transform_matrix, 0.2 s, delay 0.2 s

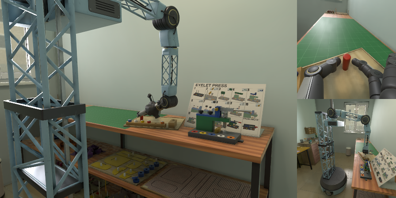R 652 217 49, 14 90 -42, 99 -13 5, 32, tips 0 -29 176, 30 122 160, 0 26 178, -30 122 160. Base. Camera -396 -732 332, 76 64 -12, 65 -76 -1
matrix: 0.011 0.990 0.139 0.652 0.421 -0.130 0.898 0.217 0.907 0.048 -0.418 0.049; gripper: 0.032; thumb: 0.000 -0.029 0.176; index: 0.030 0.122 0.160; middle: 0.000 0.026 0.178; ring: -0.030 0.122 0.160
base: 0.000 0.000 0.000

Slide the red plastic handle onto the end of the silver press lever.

matrix: 0.011 0.990 0.139 0.652 0.422 -0.131 0.897 0.218 0.907 0.049 -0.419 0.047; gripper: 0.016; thumb: 0.000 -0.021 0.176; index: 0.030 0.124 0.157; middle: 0.000 0.017 0.178; ring: -0.030 0.125 0.157
